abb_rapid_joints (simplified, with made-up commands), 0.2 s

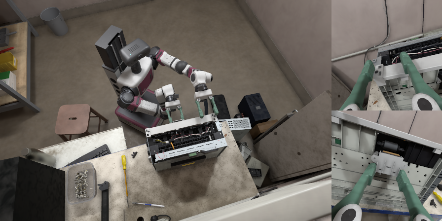R joints 64 -6 133 109 98 -11, 483 -233 160, 66 -75 4, -75 -66 1, 49. L joints 113 6 20 -123 45 -24, 625 -164 276, 66 -75 -8, -75 -66 0, 60. Torso joints 338. Camera 669 -622 1216, -23 36 -90, 87 48 -3
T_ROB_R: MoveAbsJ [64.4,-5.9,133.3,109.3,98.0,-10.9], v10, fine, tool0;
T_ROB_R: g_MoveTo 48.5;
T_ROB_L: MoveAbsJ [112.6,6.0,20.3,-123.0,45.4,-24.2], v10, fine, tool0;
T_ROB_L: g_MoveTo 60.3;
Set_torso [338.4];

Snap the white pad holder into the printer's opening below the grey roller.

T_ROB_R: MoveAbsJ [64.2,-5.5,133.6,110.2,98.9,-10.6], v20, fine, tool0;
T_ROB_R: g_MoveTo 42.9;
T_ROB_L: MoveAbsJ [112.9,6.0,20.0,-123.7,45.6,-23.7], v20, fine, tool0;
